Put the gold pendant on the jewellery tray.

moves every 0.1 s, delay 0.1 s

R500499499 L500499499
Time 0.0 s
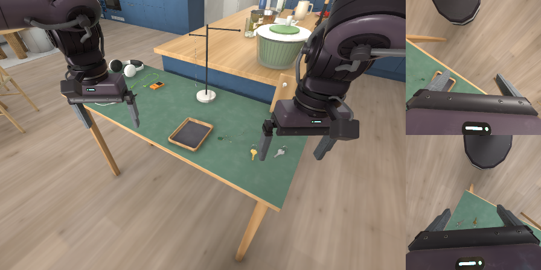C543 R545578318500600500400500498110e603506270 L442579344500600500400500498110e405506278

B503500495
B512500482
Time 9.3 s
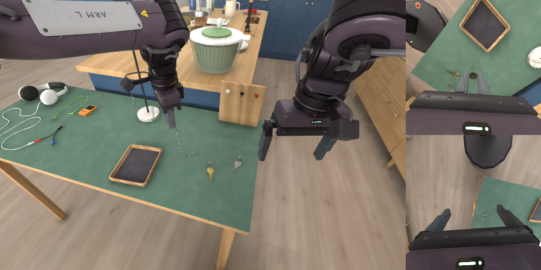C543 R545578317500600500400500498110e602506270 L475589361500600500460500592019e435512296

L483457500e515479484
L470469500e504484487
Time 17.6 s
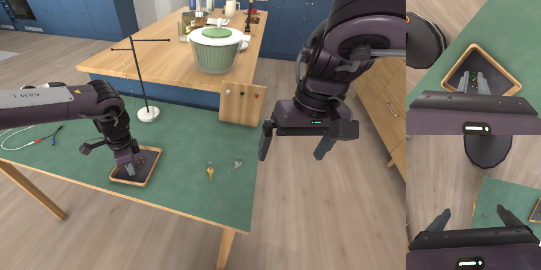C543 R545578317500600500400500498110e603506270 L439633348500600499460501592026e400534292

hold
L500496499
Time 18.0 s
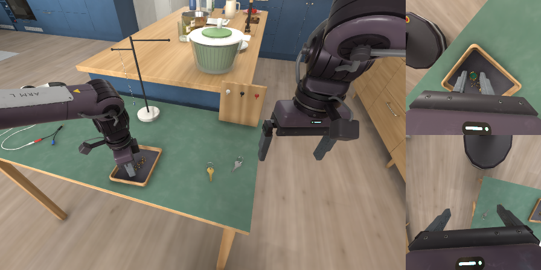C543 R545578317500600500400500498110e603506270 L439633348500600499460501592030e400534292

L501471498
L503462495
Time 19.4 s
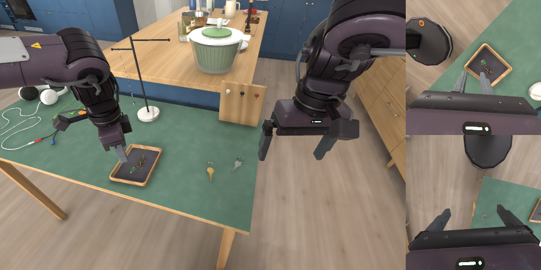C543 R545578317500600500400500498110e603506270 L443603339500600500460501592030e398517282

hold
hold
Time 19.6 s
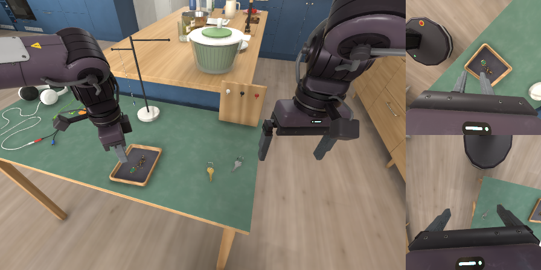C543 R545578317500600500400500498110e603506270 L443603339500600499460501592030e398517282

hold
hold
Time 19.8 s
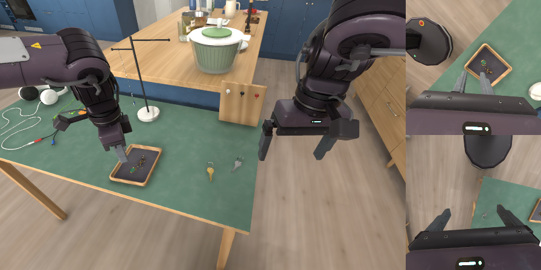C543 R545578317500600500400500498110e603506270 L443603339500600499460501592030e398517282

done
